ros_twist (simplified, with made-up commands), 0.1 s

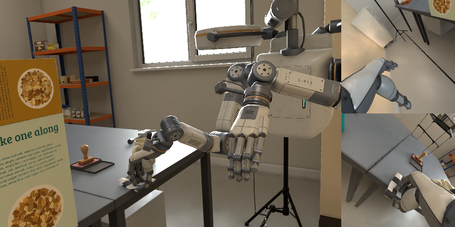R 458 -386 753, 0 -9 -100, 5 -99 9, 25, tips 15 27 124, 21 67 125, 4 68 125, -12 66 122, -28 69 109. L 531 -16 891, 0 0 -100, -100 0 0, 96, tips 15 12 123, 21 -106 124, 4 -106 125, -13 -107 122, -28 -104 102. Camera 1153 202 1136, -82 -54 -17, -54 84 -7

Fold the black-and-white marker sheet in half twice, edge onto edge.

right_twist: {linear: {x: 0.005, y: -0.002, z: 0.002}, angular: {x: 0.06, y: 0.08, z: 0.00}}
right_gripper: {position: 0.021}
right_thumb: {thumb_x: 0.001, thumb_y: 0.042, thumb_z: -0.009}
right_index: {index_x: 0.001, index_y: -0.023, index_z: -0.013}
right_middle: {middle_x: 0.000, middle_y: -0.015, middle_z: -0.002}
right_ring: {ring_x: 0.000, ring_y: 0.000, ring_z: 0.000}
right_little: {little_x: 0.000, little_y: 0.000, little_z: 0.000}
left_twist: {linear: {x: 0.000, y: 0.000, z: 0.000}, angular: {x: 0.00, y: 0.00, z: 0.00}}
left_gripper: {position: 0.096}
left_thumb: {thumb_x: 0.000, thumb_y: 0.000, thumb_z: 0.000}
left_index: {index_x: 0.000, index_y: 0.000, index_z: 0.000}
left_middle: {middle_x: 0.000, middle_y: 0.000, middle_z: 0.000}
left_ring: {ring_x: 0.000, ring_y: 0.000, ring_z: 0.000}
left_little: {little_x: 0.000, little_y: 0.000, little_z: 0.000}
